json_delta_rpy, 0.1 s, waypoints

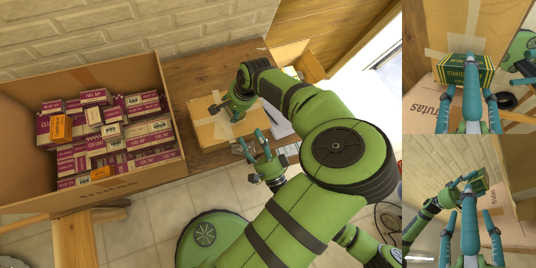R 487 217 182, 56 78 26, 17 20 -97, 65. L 543 309 176, 6 8 -100, -12 -99 -9, 56. Camera 212 285 785, 32 13 -94, 44 -90 3

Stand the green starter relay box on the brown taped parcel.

{"right": {"position": {"x": -0.6, "y": -1.1, "z": -4.1}, "rotation": {"roll": 1.2, "pitch": 0.4, "yaw": -1.2}}, "left": {"position": {"x": 1.0, "y": -1.0, "z": -7.1}, "rotation": {"roll": 0.1, "pitch": -0.3, "yaw": 0.0}, "grip": 0.54}}
